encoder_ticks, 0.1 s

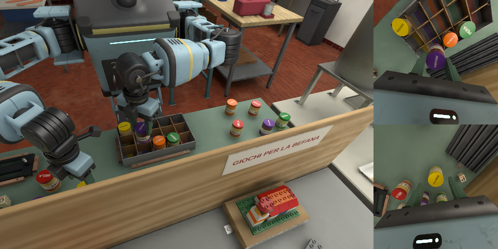R joints 120 40 -97 87 -85 87 -88, 560 -244 105, 0 0 -100, 72 70 0, 61. L joints 123 5 -91 86 99 -90 36, 460 -51 151, 0 0 -100, 71 71 0, 44. Torso joints 434. Base. Camera 917 -95 631, -64 28 -72, 35 94 6
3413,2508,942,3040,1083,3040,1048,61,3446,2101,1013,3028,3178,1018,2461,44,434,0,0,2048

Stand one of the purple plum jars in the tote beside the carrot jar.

3409,2509,941,3042,1078,3035,1049,61,3441,2101,1011,3029,3173,1023,2461,35,434,0,0,2048
